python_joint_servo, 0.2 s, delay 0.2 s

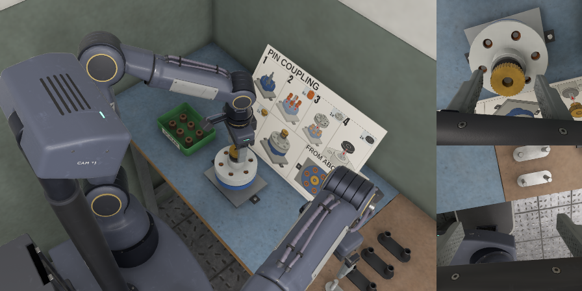R joints -10 -2 5 98 -19 89 17, 352 -230 276, 0 0 -100, 0 -100 0, 110. L joints -19 18 1 103 -20 67 -166, 411 138 158, 0 0 -100, 26 96 0, 60. Torso joints 488. Base. Camera -32 -420 1133, 34 49 -80, 82 -57 0
right.servo_j([-0.177, -0.027, 0.090, 1.712, -0.334, 1.554, 0.289])
right.gripper.move(0.110)
left.servo_j([-0.333, 0.314, 0.011, 1.800, -0.357, 1.174, -2.900])
left.gripper.move(0.060)
torso.move(0.488)
base.move(0.000, 0.000, 0.000)

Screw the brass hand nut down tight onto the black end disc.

left.servo_j([-0.349, 0.197, 0.008, 1.709, -0.339, 1.373, -2.815])
